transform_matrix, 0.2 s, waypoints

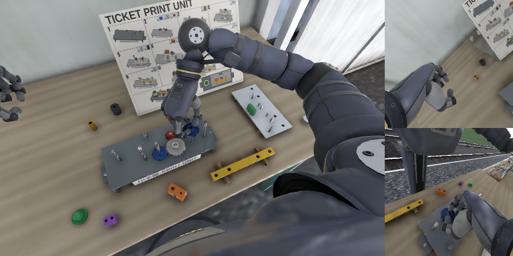R 361 -135 950, -24 -13 -96, -48 88 0, 6, tips 18 32 106, 18 61 108, 6 44 66, -10 42 58, -22 41 53. L 508 200 1052, 0 0 -100, -98 17 0, 11, tips 18 -29 106, 18 -65 108, 7 -44 74, -10 -40 66, -22 -39 60. Base. Head -25 57. Camera 125 -29 1369, 49 -23 -84, -42 -91 0
right matrix: -0.843 -0.480 -0.243 0.361 -0.462 0.877 -0.131 -0.135 0.276 0.001 -0.961 0.950; gripper: 0.006; thumb: 0.018 0.032 0.106; index: 0.018 0.061 0.108; middle: 0.006 0.044 0.066; ring: -0.010 0.042 0.058; little: -0.022 0.041 0.053
left matrix: -0.174 -0.985 0.000 0.508 -0.985 0.174 0.001 0.200 -0.001 0.000 -1.000 1.052; gripper: 0.011; thumb: 0.018 -0.029 0.106; index: 0.018 -0.065 0.108; middle: 0.007 -0.044 0.074; ring: -0.010 -0.040 0.066; little: -0.022 -0.039 0.060
base: 0.000 0.000 0.000
head: -0.430 0.998

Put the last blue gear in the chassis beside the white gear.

right matrix: -0.843 -0.481 -0.243 0.361 -0.462 0.877 -0.131 -0.135 0.276 0.001 -0.961 0.931; gripper: 0.002; thumb: 0.018 0.033 0.105; index: 0.019 0.057 0.106; middle: 0.007 0.044 0.065; little: -0.021 0.041 0.053
left gripper: 0.010; ring: -0.010 -0.041 0.065; little: -0.021 -0.039 0.059
